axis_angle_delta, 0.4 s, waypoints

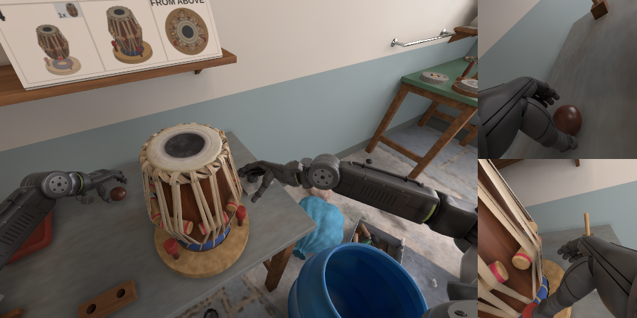R 472 -127 862, -11 81 -57, 99 14 0, 81, tips 13 -11 103, 18 89 104, 3 90 105, -10 90 102, -24 88 85. L 636 271 759, 12 -7 -99, -85 50 -14, 64, tips 13 -2 105, 18 -79 106, 3 -78 105, -10 -79 102, -23 -78 91. Base. Head -14 43. Camera 134 -20 1290, 71 -18 -68, -24 -97 0

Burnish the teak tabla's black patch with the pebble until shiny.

right position: 0.0 0.0 0.0; thumb: 0.0 0.0 0.0; index: 0.0 0.0 0.0; middle: 0.0 0.0 0.0; ring: 0.0 0.0 0.0; little: 0.0 -0.1 0.1
left position: -0.1 -0.1 -1.5; gripper: 6.4; thumb: 0.0 0.1 0.0; index: 0.0 0.0 0.0; middle: 0.0 0.1 0.0; ring: 0.0 0.0 0.0; little: -0.1 -0.2 -0.1
base: 0.0 0.0 0.0
